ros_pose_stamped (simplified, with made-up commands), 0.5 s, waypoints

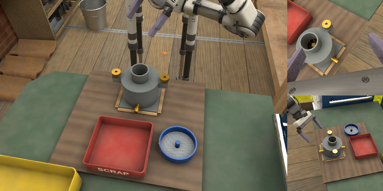R 555 -62 241, 45 -56 -70, -78 -63 1, 110. Camera 1198 7 665, -64 -7 -77, -7 100 -3
pose: {position: {x: 0.5554, y: -0.0622, z: 0.2410}, orientation: {x: 0.833, y: -0.395, z: 0.348, w: 0.169}}
gripper: {position: 0.1100}

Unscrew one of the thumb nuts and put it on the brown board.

pose: {position: {x: 0.6022, y: -0.0546, z: 0.2447}, orientation: {x: 0.924, y: -0.142, z: 0.351, w: 0.060}}
